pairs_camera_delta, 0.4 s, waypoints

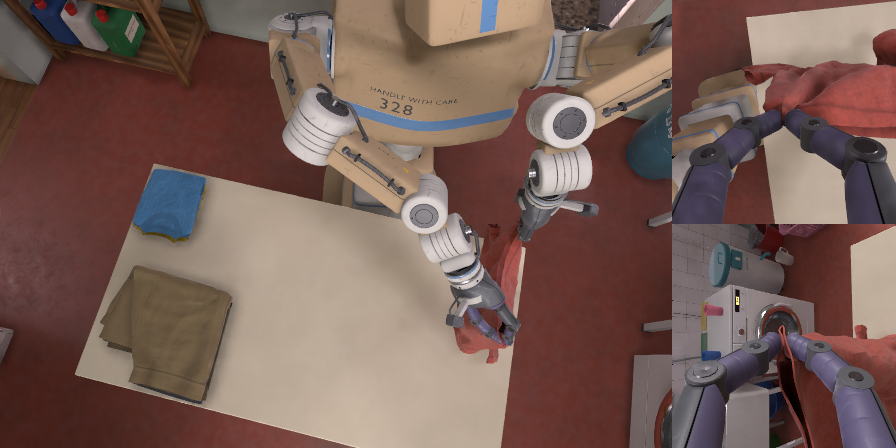R 297 202 815, 52 76 38, -61 3 79, 0, tips 0 -8 148, 0 7 148. L 360 -2 871, 17 32 93, -29 92 -27, 0, tips 0 8 146, 0 -8 147. Base. Camera 1263, 0 -27 -96

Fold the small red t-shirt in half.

R: position x=-15 y=+8 z=+35 rotation rx=-1.5 ry=+0.6 rz=-2.5 thumb thumb_x=+0 thumb_y=+34 thumb_z=-22 index index_x=+0 index_y=-46 index_z=-37 | L: position x=-20 y=+6 z=+35 rotation rx=+0.8 ry=-2.9 rz=-2.1 thumb thumb_x=+0 thumb_y=-16 thumb_z=-8 index index_x=+0 index_y=+23 index_z=-12 | base forward=+0 left=+0 turn_left=+0.0
